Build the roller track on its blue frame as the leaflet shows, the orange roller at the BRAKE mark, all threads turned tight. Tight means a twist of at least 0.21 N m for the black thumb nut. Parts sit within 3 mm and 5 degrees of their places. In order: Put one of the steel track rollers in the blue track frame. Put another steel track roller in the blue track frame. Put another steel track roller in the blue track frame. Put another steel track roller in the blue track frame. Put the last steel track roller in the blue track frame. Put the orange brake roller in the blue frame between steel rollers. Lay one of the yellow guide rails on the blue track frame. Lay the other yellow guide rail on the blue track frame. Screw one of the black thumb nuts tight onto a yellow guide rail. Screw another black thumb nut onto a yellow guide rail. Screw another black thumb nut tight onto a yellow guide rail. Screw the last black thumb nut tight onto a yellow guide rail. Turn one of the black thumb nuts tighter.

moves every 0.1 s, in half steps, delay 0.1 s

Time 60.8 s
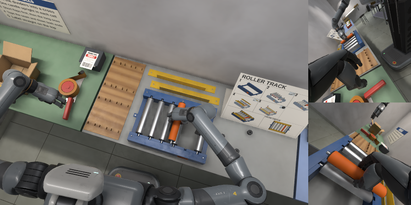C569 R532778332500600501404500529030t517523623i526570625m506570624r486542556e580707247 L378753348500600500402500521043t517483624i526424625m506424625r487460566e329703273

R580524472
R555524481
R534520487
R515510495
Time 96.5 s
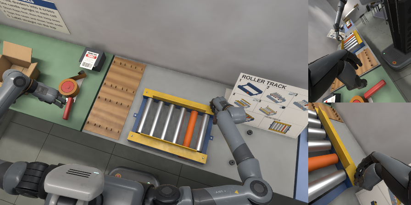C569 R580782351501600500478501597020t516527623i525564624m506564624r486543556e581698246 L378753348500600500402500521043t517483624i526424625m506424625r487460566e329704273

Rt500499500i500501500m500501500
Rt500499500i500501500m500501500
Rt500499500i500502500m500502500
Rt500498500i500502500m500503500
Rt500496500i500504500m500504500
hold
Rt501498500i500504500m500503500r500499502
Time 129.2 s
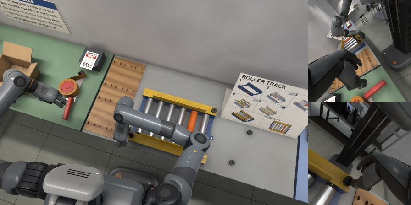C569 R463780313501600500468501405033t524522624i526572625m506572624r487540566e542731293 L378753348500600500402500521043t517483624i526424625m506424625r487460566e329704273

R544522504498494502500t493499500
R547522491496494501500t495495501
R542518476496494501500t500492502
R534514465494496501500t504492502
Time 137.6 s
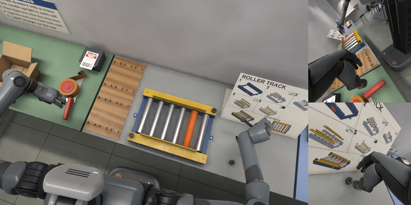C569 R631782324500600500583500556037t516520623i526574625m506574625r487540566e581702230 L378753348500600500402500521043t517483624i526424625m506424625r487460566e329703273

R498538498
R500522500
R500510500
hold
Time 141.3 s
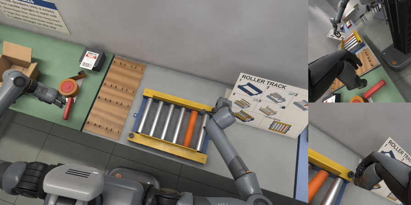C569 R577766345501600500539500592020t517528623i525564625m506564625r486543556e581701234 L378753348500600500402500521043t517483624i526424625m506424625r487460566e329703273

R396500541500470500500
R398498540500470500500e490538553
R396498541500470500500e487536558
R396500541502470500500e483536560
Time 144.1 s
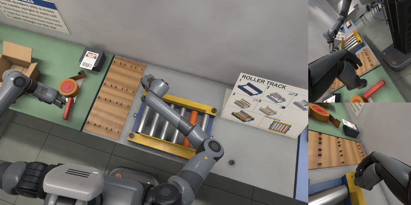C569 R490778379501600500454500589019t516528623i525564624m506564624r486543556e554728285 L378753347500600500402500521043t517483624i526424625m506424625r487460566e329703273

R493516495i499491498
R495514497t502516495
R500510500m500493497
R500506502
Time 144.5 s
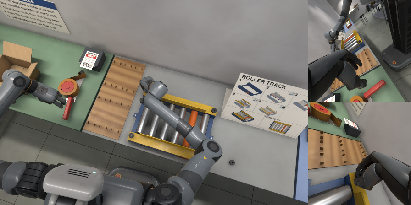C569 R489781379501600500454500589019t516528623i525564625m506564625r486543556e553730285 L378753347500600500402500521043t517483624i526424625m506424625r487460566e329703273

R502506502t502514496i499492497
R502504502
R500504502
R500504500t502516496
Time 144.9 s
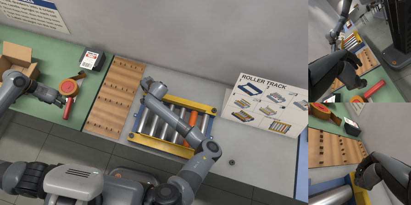C569 R489783379501600500454500589019t517528623i525564624m506564624r486543556e553730285 L378753347500600500402500521043t517483624i526424625m506424625r487460566e329703273

R500504500500504500500t502518495i499491498m500492497
R500502500500524500500
R498502500500548500500i499490497
R498502500500572500500
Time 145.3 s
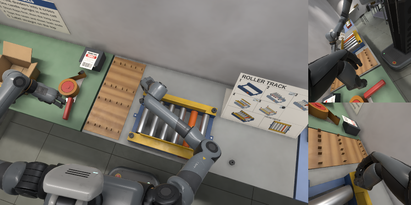C569 R489783379501600500460500592019t517528623i525564625m506564624r486543556e552732284 L378753347500600500402500521043t517483624i526424625m506424625r487460566e329703273

R498500500500584500500t502516495i499491497 L500500502
R498500502500578498500e452528513
R498500502500564498500i499492498m500493498
R496496501500536500500
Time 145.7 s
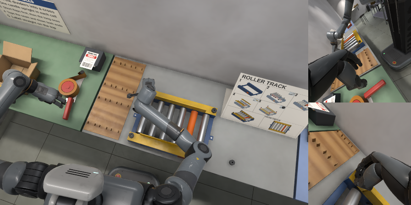C569 R489783379500600500514500599019t516528623i525564624m506564624r486543556e544740285 L378753348500600500402500521043t517483624i526424625m506424625r487460566e329703273

R498492500500512500500t503517495m500493497
R498492500
Rt503516496
hold
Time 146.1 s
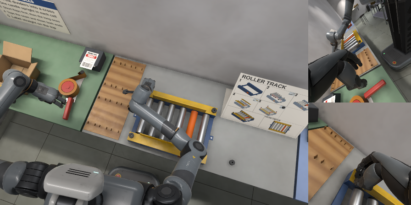C569 R489783379500600500530500595019t516528623i525564625m506564625r486543556e540741286 L378753348500600500402500521043t517483624i526424625m506424625r487460566e329703273

hold
Rt502508498i500496499m500497499
Rt500500499i500499500m500499500
Rt500499500i500501500m500501500
Rt500499500i500502500m500502500
Rt500499500i500503500
Rt500498500i500503500m500502500 L500500498
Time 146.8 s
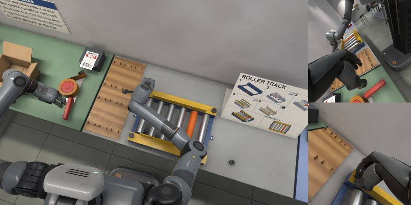C569 R489782380500600500530500595024t515525623i525565625m506567625r486543556e540741286 L378753348500600500402500521043t517483624i526424625m506424625r487460566e329703273

Rt501496500i500505500m500505499r500499504
R502502500t501498500r500499505
Rm500503500r500499505
Rt501500500r500499505
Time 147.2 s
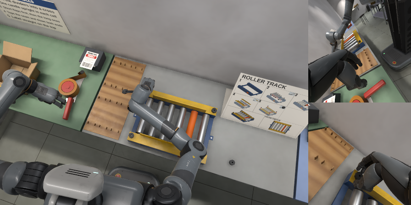C569 R489782380500600500530500596031t516522623i526570625m506571624r487542559e540741287 L378753347500600500402500521043t517483624i526424625m506424625r487460566e329703273

R498500511i500501500r500499505
R490498532500498500500r500499504
R488496545500494502500 L500500502
R497498545502494502500r500500501 L500500502
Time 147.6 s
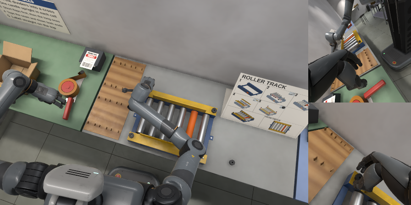C569 R488782382500600499529500596036t516519624i526571625m506572625r487541565e538740288 L378753347500600500402500521043t517483624i526424625m506424625r487460566e329703273

R515498538502494500500t500506500r500500501
R535500524t499507500
R546500505500496500500t498507500
R548502485500494500500
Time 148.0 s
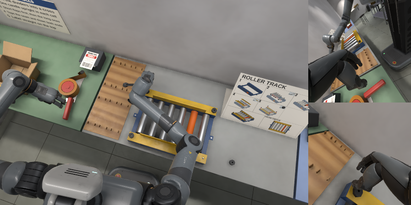C569 R489782390500600500525500597033t520522624i526572625m506572625r487540567e536737292 L378753348500600500402500521043t517483624i526424625m506424625r487460566e329703273

R533502469500494500500t496499500e540500474
R511502461500494500500t496496500
R485500466500494500500t498495500
R465502478500494500500t499495500
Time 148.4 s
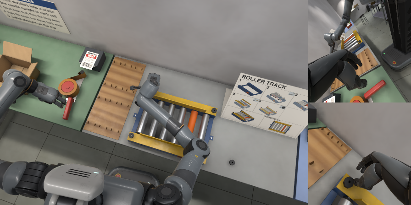C569 R496782385500600500521500598028t516527623i526572625m506572625r487540567e544738287 L379753348500600500402500521043t517483624i526424625m506424625r487460566e329703273

R455500497500494500500t501495500
R451500512500492500500t504496500 L498500500
R463498528500494500500t508501500
R479498541500494502500t509507500 L494502501
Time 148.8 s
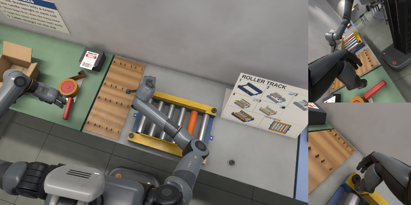C569 R489782383500600500517500599041t510514623i526572625m506572625r487540567e541739287 L379753347500600500402500521043t517483624i526424625m506424625r487460566e329703273

R504498540t507512500
R532502528500496500500t503512500 L502500502
R545500510500494500500t501509500
R549500491t498504500 L506498499
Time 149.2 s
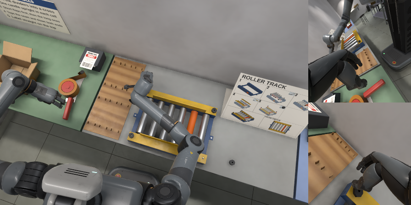C569 R488782390500600499513501599033t521522624i526572625m506572625r487540567e538737291 L377753348500600500402500521043t517483624i526424625m506424625r487460566e328703272

R538500474502496500500t496500500
R518502464500494500500t495495500e534502475 L502500502
R491502465500494500500t496492501e521502484
R468502474500494500500t497490501
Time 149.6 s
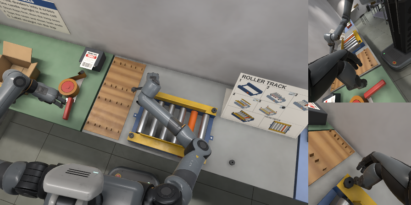C569 R495782386500600500509500600023t518531622i526572625m506572625r487540567e545737287 L378753348500600500402500521043t517483624i526424625m506424625r487460566e329703273

R455502486500494500500t499490501 L497500496
R446502504498492500500t503491501 L495500497
R453502521500494500500t507497501
R470500536500494500500t509504501 L494502501
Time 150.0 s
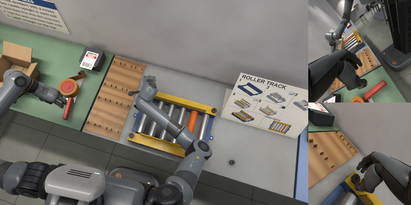C569 R489782383500600500505500600040t509514623i526572625m506572625r487540567e544737287 L379753347500600500402500521043t517483624i526424625m506424625r487460566e329704273

R500500541500494500500t507510500
R527500533t504512500 L503500504
R544500516502496502500t501511499
R550500496502494500500t498508499
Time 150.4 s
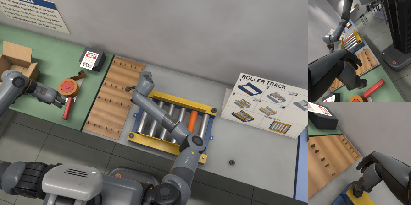C569 R486783390500600499500501600037t522518624i526572625m506572625r487540567e539736291 L377754347500600500402500521043t517483624i526424625m506424625r487460566e329704272

R543500478500494500500t496503500 L504498499
R524502465500496500500t495497500
R497504464500494500500t495493501 L502500500
R474504468500494500500t497491501 L500500498
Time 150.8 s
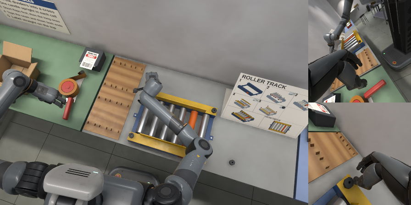C569 R494782387500600500497500600023t519531622i526572625m506572625r487540567e546736287 L378753348500600500402500521043t517483624i526424625m506424625r487460566e329704273

R458502482500494500500t499490502
R445502499498494500500t503490502e477498519 L495500497
R448500516498494502500
R466500533500494502500t509503501 L494502501
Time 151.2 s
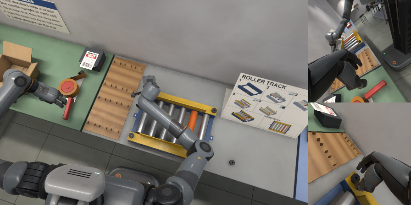C569 R489783383501600500493500600040t509515624i526572625m506572625r487540567e545737286 L379753348500600500402500521043t517483624i526424625m506424625r487460566e329704273

R494500540502494500500t507510500 L496502503
R521500537502494500500t504512499
R541500521500494500500t501512499 L504500501
R551500502500496500500t498508499 L506498501
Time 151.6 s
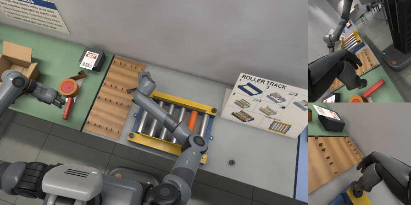C569 R485783389500600500487500599037t521518624i526572625m506572625r487540567e541735291 L377753347500600500402500521043t517483624i526424625m506424625r487460566e328704272

R546500483500496500500t496503499 L506498501
R529502468500496500500t495498500
R503502463500494500500t495494501
R479502465500494500500t497490502
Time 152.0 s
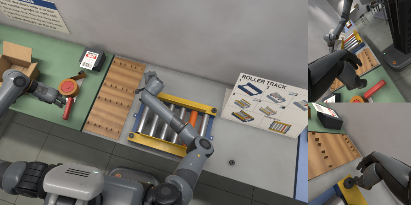C569 R493782387500600500485500599023t519532622i526572625m506572625r487540567e547734287 L379753348500600500402500521043t517483624i526424625m506424625r487460566e329704273

R459502477500494500500t499489502 L498500498
R446502492500492500500t503489502 L493500497
R446502506500492502500t507495501
R459498520500494502500t508503500e476490525
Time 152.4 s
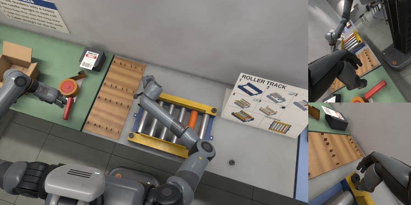C569 R488783382500600500480500598039t510515624i526572625m506572625r487540567e547736286 L379753348500600500402500521043t517483624i526424625m506424625r487460566e329704273

R488488531500496500500t506508500
R527468533500496500500t504509499
R553476520500494500500t500506500
R569508501t496505499 L506498499
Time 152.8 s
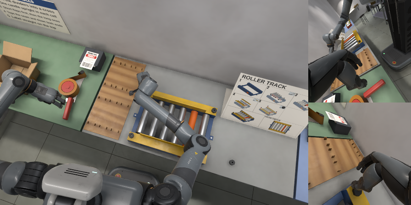C569 R484780387500600499476500597036t522518624i526572625m506572625r487540567e544732291 L377753348500600500402500521043t517483624i526424625m506424625r487460566e329703272

R545530479500494502500t497501500
R507524470500494500500t497500500 L502500502
R480524471498496498500t495496501
R461524477498494498500t496493502
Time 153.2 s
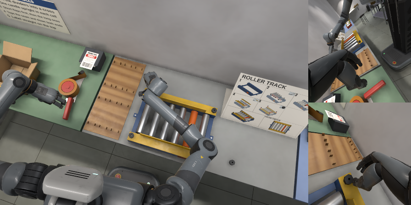C569 R493780385500600501472499596027t519528622i526572625m506572625r487540567e550732287 L378753347500600500402500521043t517483624i526424625m506424625r487460566e329703273

R453522491498494500500t500490502
R450522506498494502500t505491502 L498500500
R470510522500494502500
R504490530500494502500t509500502
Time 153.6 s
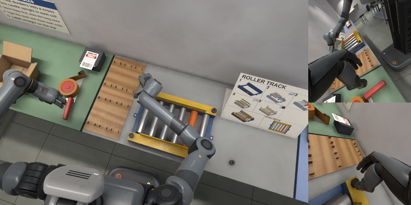C569 R486780384501600500468500595037t509518623i526572625m506572625r487540567e546733289 L379753347500600500402500521043t517483624i526424625m506424625r487460566e329703273

R536490526500496502500t510505501 L499502504
R556512507502496502500t504505500
R542528484502494502500t500504499
R510526468t496503499 L504498497
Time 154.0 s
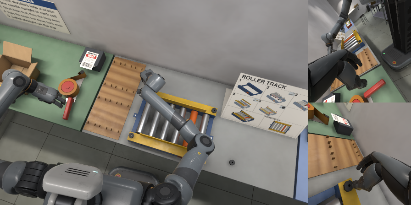C569 R490780389500600500464500593036t521519624i526572625m506572625r487540567e547730290 L378754348500600500402500521043t517483624i526424625m506424625r487460566e329704273

R486526468500496498500t494498500
R468524473498494498500t495492502
R456522484498494500500t499488503e489506506
R449520500498494500500t503486503
